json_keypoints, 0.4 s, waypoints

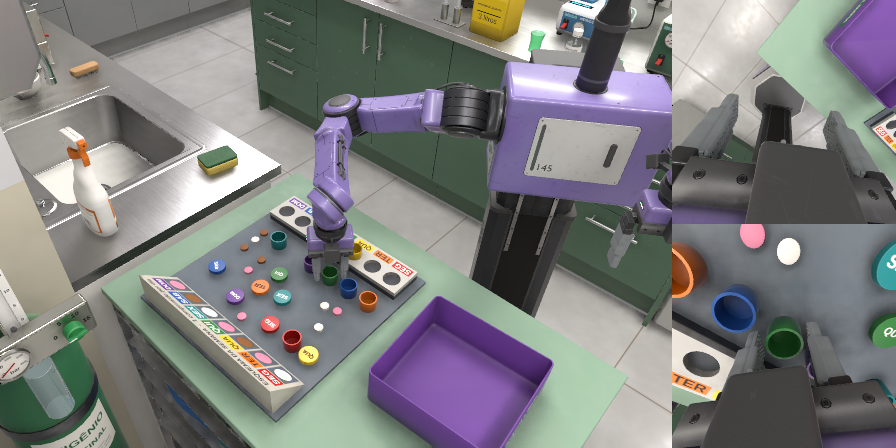R 345 -492 924, -1 0 -100, 27 -96 0, 48. L 487 44 1206, 0 0 -100, 0 -100 0, 94. Base. Camera 1191 -340 1845, -73 -12 -67, -17 98 1
{"right": {"points": [345.8, -492.1, 1044.0, 336.1, -459.6, 924.0, 354.2, -524.8, 924.0]}, "left": {"points": [486.9, 44.3, 1325.8, 487.0, -12.7, 1205.8, 487.0, 101.3, 1205.7]}, "base": [0.0, 0.0, 0.000]}

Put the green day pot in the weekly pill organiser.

{"right": {"points": [346.1, -492.6, 1045.8, 338.3, -467.2, 925.8, 352.5, -518.0, 925.7]}, "left": {"points": [486.9, 44.4, 1325.7, 487.0, -12.6, 1205.7, 487.0, 101.4, 1205.7]}, "base": [0.2, 0.0, 0.000]}
